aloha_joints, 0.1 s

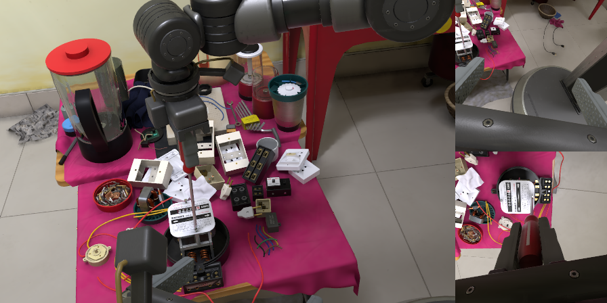R joints 4 2 14 84 -34 -89 1, 427 -309 284, 0 0 -100, -33 94 0, 20. L joints 59 28 -103 84 -37 33 -154, 369 46 428, -45 -74 -49, -87 50 5, 110. Torso joints 773. Camera 371 296 808, -1 -75 -66, -99 8 -9
[1.030, 0.490, -1.795, 1.473, -0.647, 0.568, -2.681, 1.00, 0.076, 0.034, 0.238, 1.473, -0.596, -1.548, 0.023, 0.18, 0.773]

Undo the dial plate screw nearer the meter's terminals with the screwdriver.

[1.030, 0.491, -1.794, 1.474, -0.647, 0.568, -2.680, 1.00, 0.109, 0.061, 0.270, 1.428, -0.853, -1.533, -0.202, 0.00, 0.772]
